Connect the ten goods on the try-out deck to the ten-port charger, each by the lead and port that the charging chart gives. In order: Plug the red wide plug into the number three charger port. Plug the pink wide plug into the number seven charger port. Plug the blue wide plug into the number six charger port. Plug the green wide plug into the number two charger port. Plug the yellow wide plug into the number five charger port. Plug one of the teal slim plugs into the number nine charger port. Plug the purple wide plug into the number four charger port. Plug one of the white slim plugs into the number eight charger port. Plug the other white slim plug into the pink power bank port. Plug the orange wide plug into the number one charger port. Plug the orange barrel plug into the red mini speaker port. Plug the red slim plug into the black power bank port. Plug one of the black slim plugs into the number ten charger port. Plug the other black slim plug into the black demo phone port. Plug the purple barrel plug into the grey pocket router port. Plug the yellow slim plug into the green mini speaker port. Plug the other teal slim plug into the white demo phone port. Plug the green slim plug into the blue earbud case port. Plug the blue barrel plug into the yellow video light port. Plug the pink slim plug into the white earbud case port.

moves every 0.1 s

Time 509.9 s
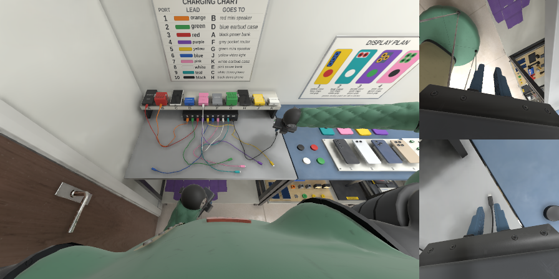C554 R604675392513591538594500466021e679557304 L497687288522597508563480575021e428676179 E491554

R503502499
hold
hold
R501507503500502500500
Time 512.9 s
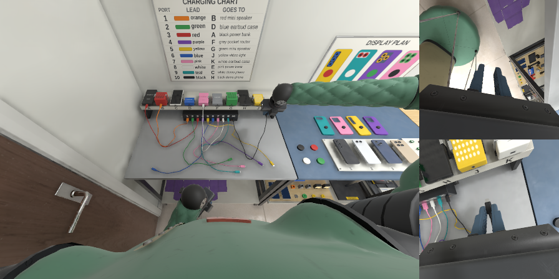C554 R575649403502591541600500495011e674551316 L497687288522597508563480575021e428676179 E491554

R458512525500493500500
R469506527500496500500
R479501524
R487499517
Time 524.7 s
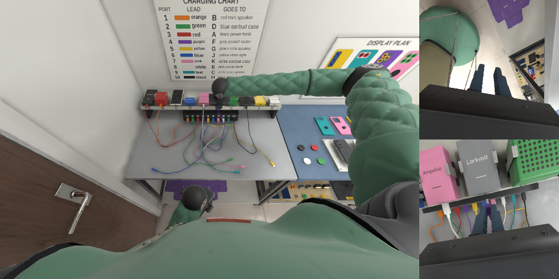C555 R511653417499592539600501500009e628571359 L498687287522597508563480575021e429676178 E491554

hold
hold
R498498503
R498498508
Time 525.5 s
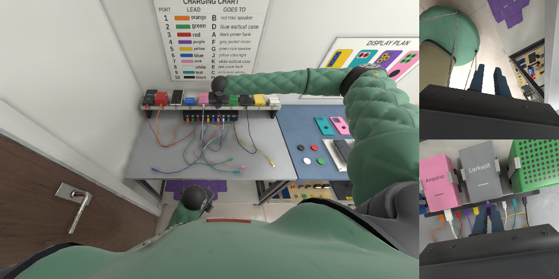C555 R511653421500592538600500500009e626572360 L498687287522597508563480575021e429676179 E491554

R499499509
R499499509
hold
hold
R499498501
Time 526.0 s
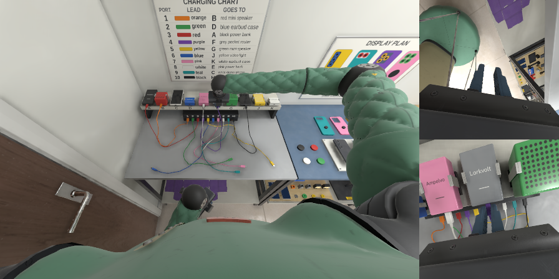C554 R511653423500593538600500500009e626572361 L498687288522597508563480575021e429676179 E491554

R499498498
hold
R499498498
hold
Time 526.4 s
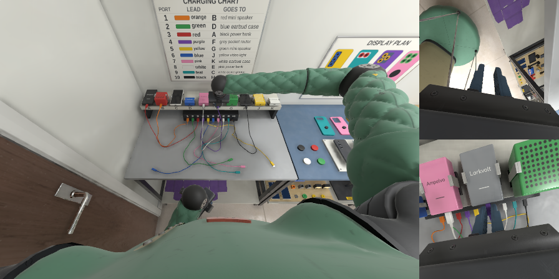C555 R511653422500592539600500500009e626572360 L498687287522597508563480575021e429676178 E491554

R499498498
R499498498500500500510
hold
hold
hold
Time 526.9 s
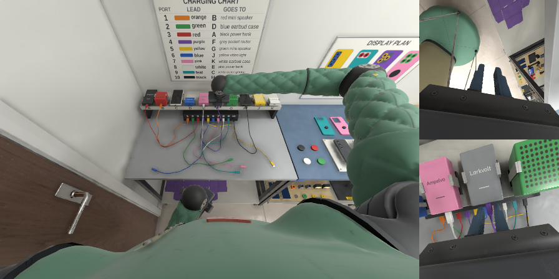C555 R511653421500592539600500500019e626572360 L498687287522597508563480575021e429676178 E491554

R500497497
R500489486e503495499
R500482472500497499500e509492496
R502485456500486500500e519491489
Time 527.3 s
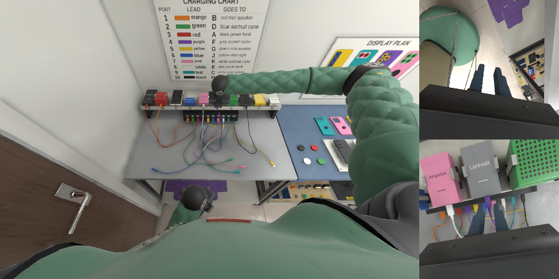C555 R511649416499592539600500502019e629570359 L498687287522597508563480575021e429676178 E491554

R505494447500473500500e530493481
R516502452500465500500e540494472
R525507460500461500500e544493466
R530510467500460500500e544489464
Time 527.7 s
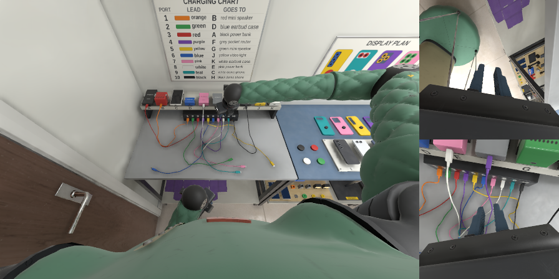C555 R518649397482592535588500547019e645566348 L498687287522597508563480575021e429676179 E491554

R529510471500461500500
R527508475499462500500
R525507478499463500500
R525506480500463501500
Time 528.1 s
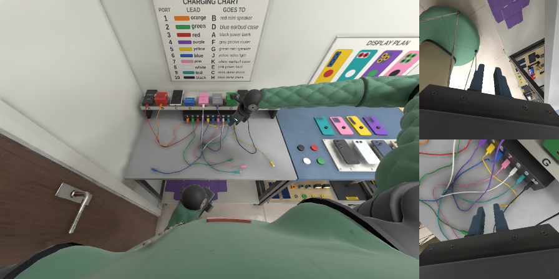C555 R529654386466592519550500587019e659562335 L498687287522597508563480575021e429676179 E491554

R525506480500464501500e518492479
R525506480500464500500e513493484
R523506480500464500500e511494487
R523506480500464500500
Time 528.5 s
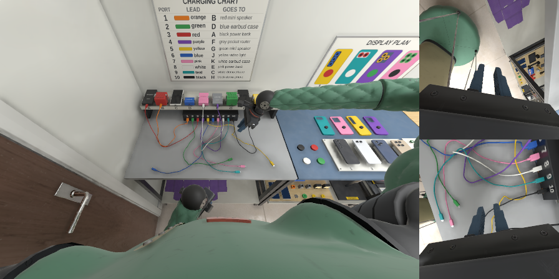C554 R540657378460592500499500600019e666559327 L498687287522597508563480575021e429676179 E491554

R525506480500462500500
R525507479500461500500
R525506479500461500500
R526507478500461500500e500501499
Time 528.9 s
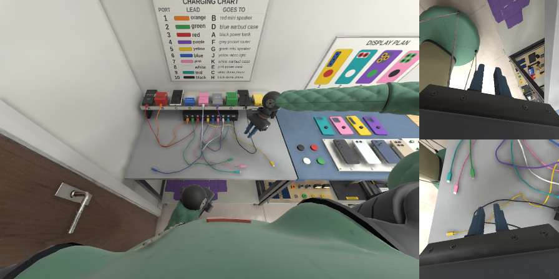C554 R551660370466592479446499584019e669559323 L498687287522597508563480575021e428676179 E491554

R526507478500461500500e498499502
R526507478500462499500e499498502
R528507477500461499500
R530507476500461500500
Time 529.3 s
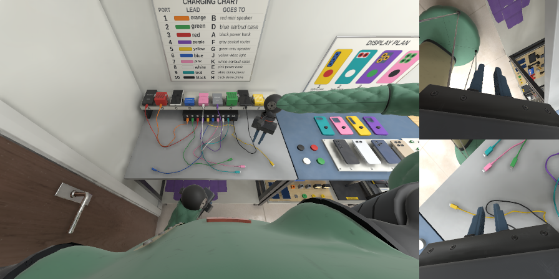C555 R563664361483592464409499541019e669559322 L497687287522597508563480575021e428676179 E491554

R531509474500461499500
R533511473500462499500e503501495
R535512471500462499500e505499492
R532515474500467500500
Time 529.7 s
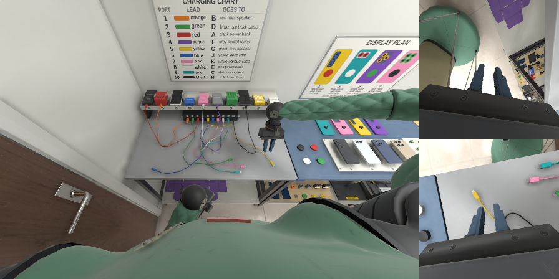C555 R578669350505592460401500486019e672559318 L498687287522597508563480575021e428676179 E491554

R523518481500475500500
R513516489500484499500
R505508495
R500501499500498499500
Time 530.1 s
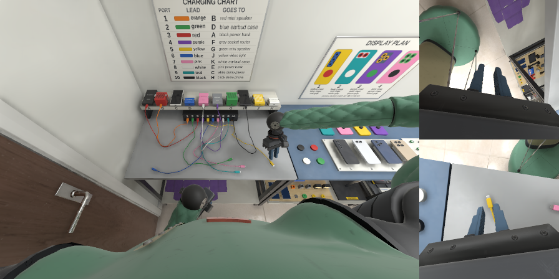C554 R584675345516591463408500461019e672561317 L497687288522597508563480575021e428676179 E491554

hold
R499498499500500500500
hold
R500503496500499500500
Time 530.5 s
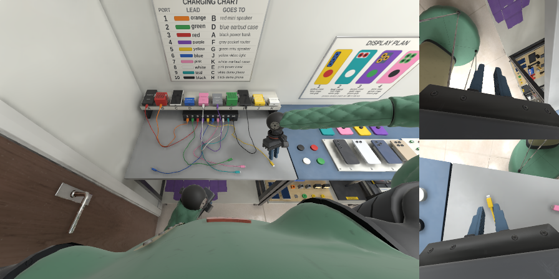C554 R585675345516591463408500461019e672561317 L497687287522597508563480575021e428676179 E491554

R501511493500497500500
R501516492500495500500
R500517494501496500500
R500515497501498500500
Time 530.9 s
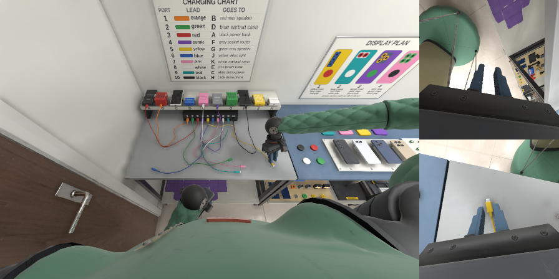C554 R585682343518591464410500456019e671563319 L497687288522597508563480575021e428676179 E491554

R500511498
R500507498
hold
R499499499
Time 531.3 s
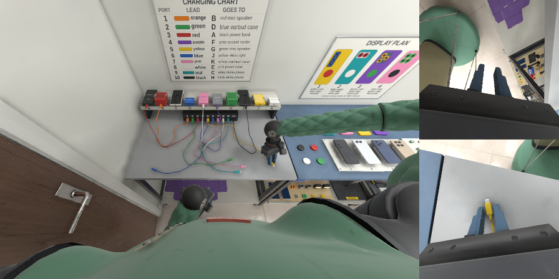C554 R585686342518591464411500455019e670565320 L497687287522597508563480575021e428676179 E491554

R499498499500500500480
hold
hold
hold
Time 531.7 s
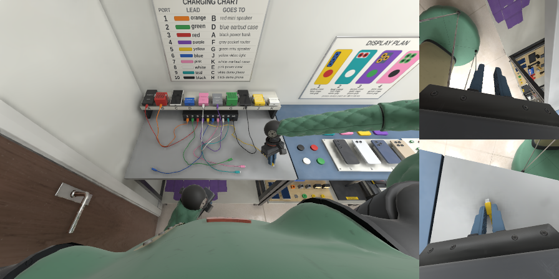C554 R585686342518591464411500455011e670565320 L497687287522597508563480575021e428676179 E491554

hold
hold
R496481496500501500500e502492498
R490465492500504500500
R474461487500514500500
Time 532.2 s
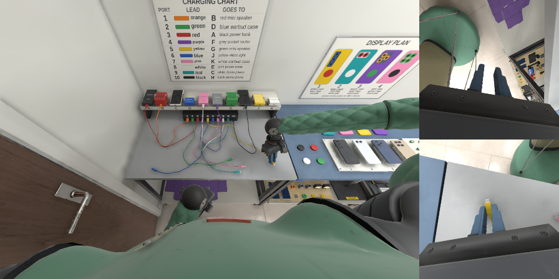C555 R583679341517592464409500458011e671562318 L497687287522597508563480575021e428676179 E491554

R458468482500524500500
R447474482500530500500e493500511
R442479484499533500500e491502515
R442482489499537501500e489505514
